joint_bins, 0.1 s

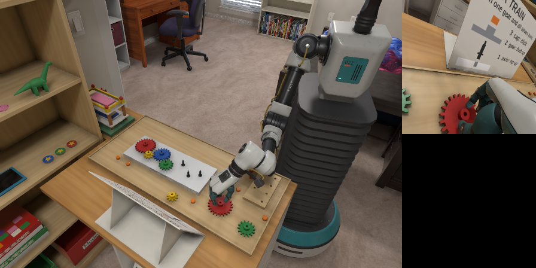R joints 29 11 78 -19 -80 50, 560 -392 39, 0 0 -100, 60 -80 0, 14, tips 15 26 124, 15 67 126, 6 43 74, -10 40 66, -21 39 60. Torso joints 330. Base. Camera 1167 -302 886, -73 -20 -65, -27 96 1

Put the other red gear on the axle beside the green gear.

129 128 126 127 128 129 22 128 128 128 128 127 128 128 128 128 128 128 128 128 128 128 128 128 128 128
